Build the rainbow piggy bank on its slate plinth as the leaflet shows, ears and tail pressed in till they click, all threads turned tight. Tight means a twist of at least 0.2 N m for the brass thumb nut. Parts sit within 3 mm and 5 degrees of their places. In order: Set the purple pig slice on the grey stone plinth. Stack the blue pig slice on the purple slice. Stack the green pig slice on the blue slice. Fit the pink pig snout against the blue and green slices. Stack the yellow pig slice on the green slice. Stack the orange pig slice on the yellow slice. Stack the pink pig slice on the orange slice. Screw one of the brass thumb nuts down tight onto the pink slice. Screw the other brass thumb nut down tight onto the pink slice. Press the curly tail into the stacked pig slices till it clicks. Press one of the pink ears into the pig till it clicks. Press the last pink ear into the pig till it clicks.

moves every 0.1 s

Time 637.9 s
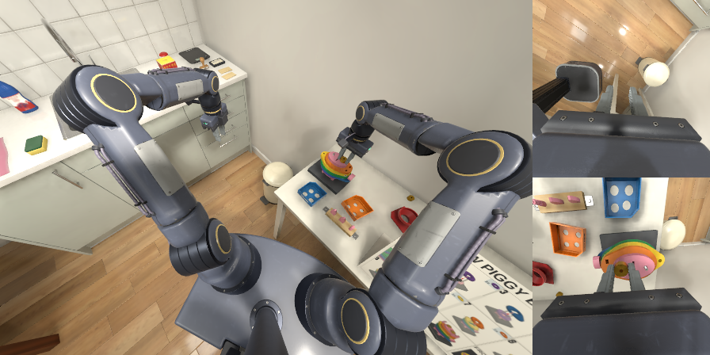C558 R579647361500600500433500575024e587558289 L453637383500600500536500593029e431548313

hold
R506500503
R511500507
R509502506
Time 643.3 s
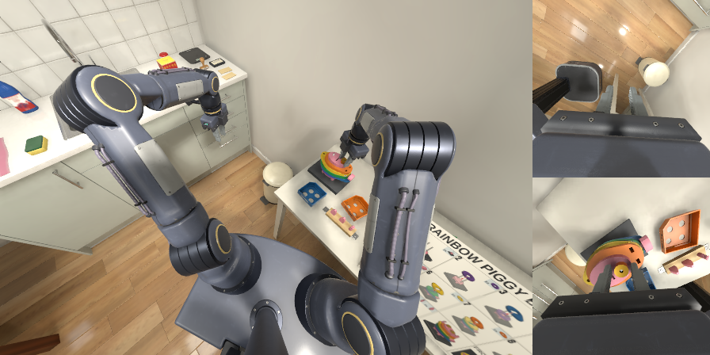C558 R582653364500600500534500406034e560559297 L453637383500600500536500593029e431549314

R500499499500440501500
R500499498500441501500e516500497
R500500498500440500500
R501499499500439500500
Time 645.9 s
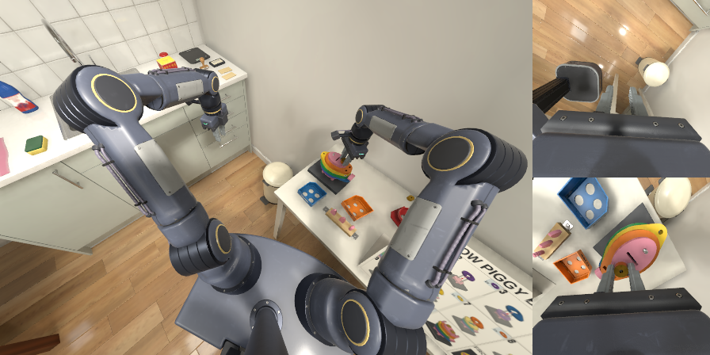C558 R582653364500600500498500600024e584561293 L453637383500600500536500593029e431549314

R500499499500559500500
R500499499500560500500
R500500499500561500500
R500500499500560500500
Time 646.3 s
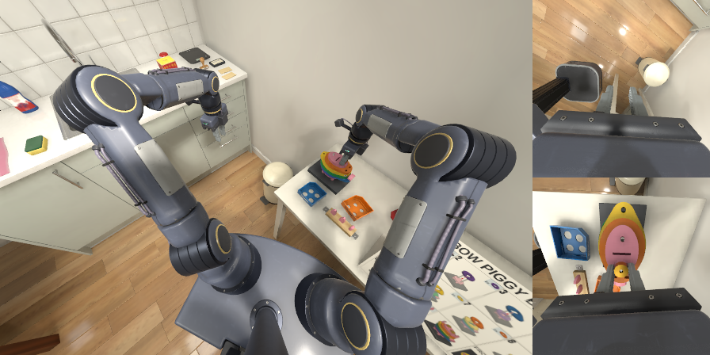C558 R582653364500600500567500574024e578559294 L453637383500600500536500593029e431548314

R500499499500561500500
R500499499500560500500
R500499499500560500500e480500505
R500499499500561500500
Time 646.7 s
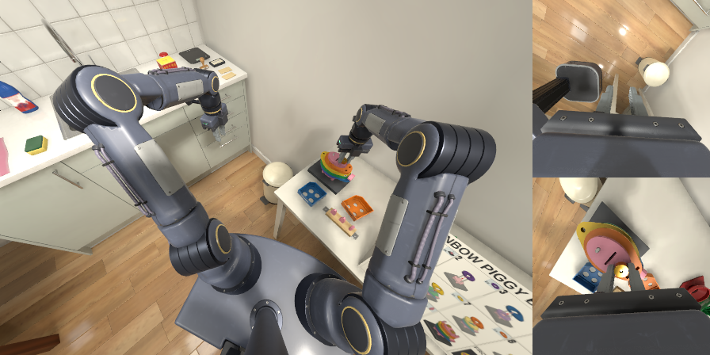C558 R582653364500600500599500485024e571558295 L453637383500600500536500593029e431548314

R500500499500560500500
R500500499500560500500
R500500499500559500500
R500500499500559500500
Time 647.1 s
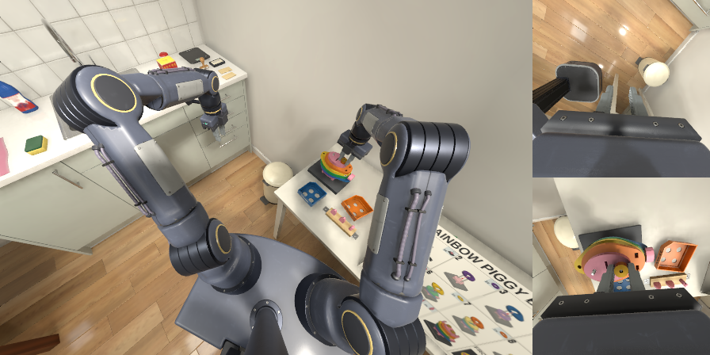C558 R582653364500600500552500415024e564558297 L453637383500600500536500593029e431548314

R500500499500560500500
R500500499500561500500
R500500499500560500500
R500500499500559500500
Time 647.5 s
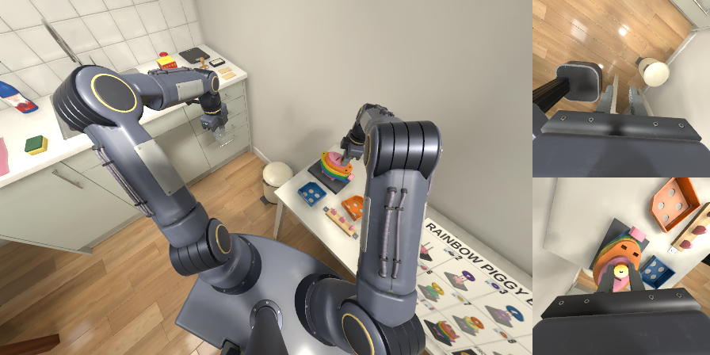C558 R583653364500600500468500405024e557559298 L453637383500600500536500593029e431548314

R500500499500560500500e479509507
R500500499500561500500
R500500499500559500500
R500500499500557500510
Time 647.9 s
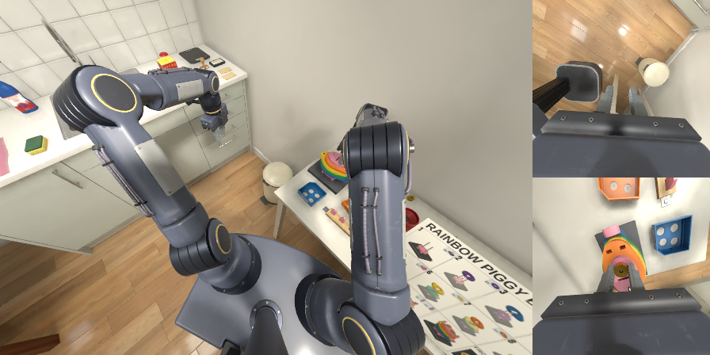C558 R583653364500600500407500464024e548563300 L453637383500600500536500593029e431548314

R500499499500536500500
hold
R501500499500502500500
R501500498
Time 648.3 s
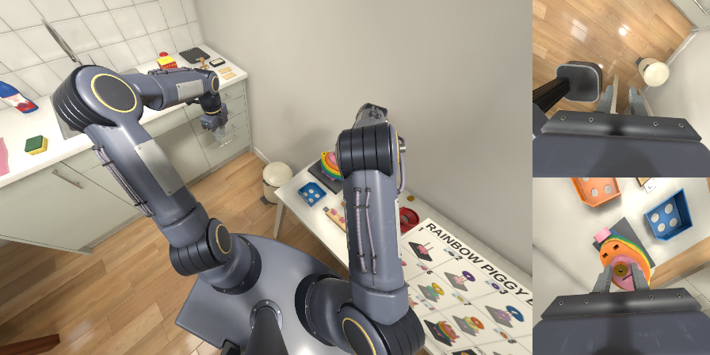C558 R582653364500600500401500485034e546564301 L453637383500600500536500593029e431548313

hold
hold
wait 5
R501499498500476500500
R501499498500451500500
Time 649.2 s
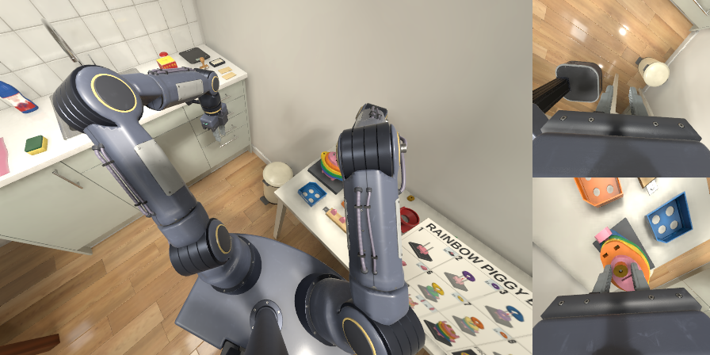C558 R582653364500600500404500472034e547563301 L453637383500600500536500593029e431548313

R502499499500441500500
R501500499500441500500
R500499499500440500500
R500499498500439500500
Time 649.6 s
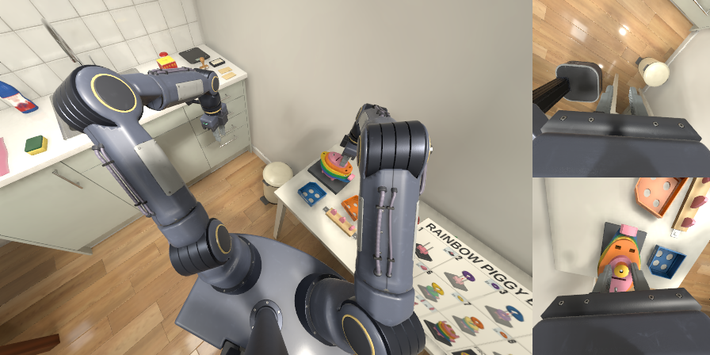C558 R582653364500600500458500409034e555560299 L453637383500600500536500593029e431548313

R501499498500439500500e516497497
R501499499500440500500
R501499499500440500500
R501499499500440500500
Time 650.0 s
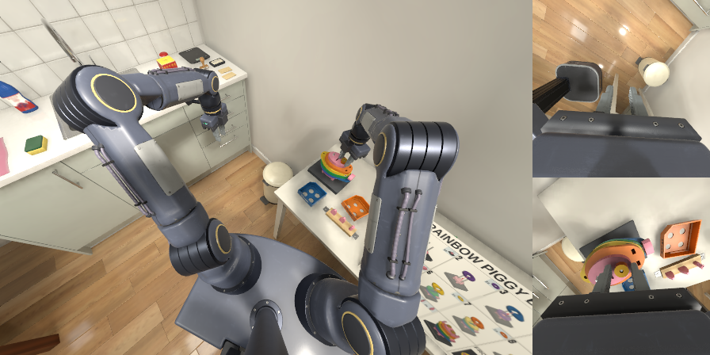C558 R583653364500600500534500406034e562558297 L453637383500600500536500593029e431548313

R500500498500441500500
R500500498500441500500
R501499499500440500500
R501499499500440500500
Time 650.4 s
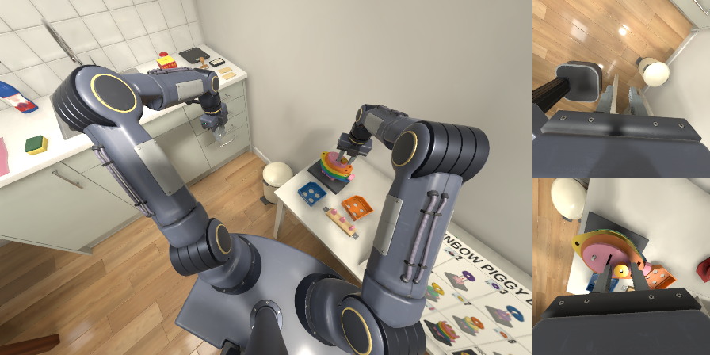C558 R583653364500600500594500465034e570558295 L453637383500600500536500593029e431548313

R500499499500440500500
R500499498500440500500
R501499498500440500500e514503499
R501500498500440500500
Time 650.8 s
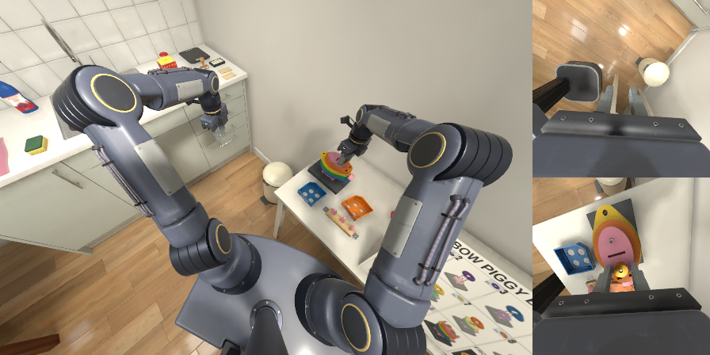C558 R583653364500600500581500558034e577558294 L453637383500600500536500593029e431548313

R500500499500439500500
R500500499500439500500
R500499499500440500500
R500499499500441500500
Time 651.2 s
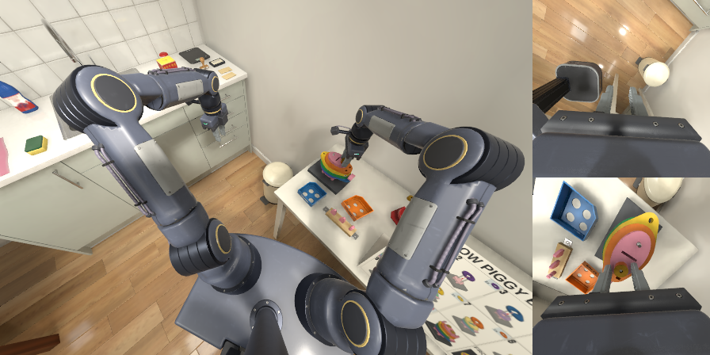C558 R582653364500600500507500600034e583560293 L453637383500600500536500593029e431548314

R501499498500440500500
R501500498500444500466
R500499499501464500500
R500499499500486500500
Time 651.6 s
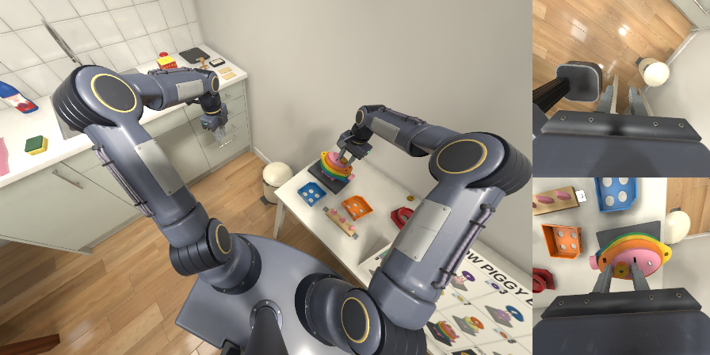C558 R583653364500600500439500579034e588562292 L453637383500600500536500593029e431548314

R500499499
R500500499500500500500
hold
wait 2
R500500498500524500500
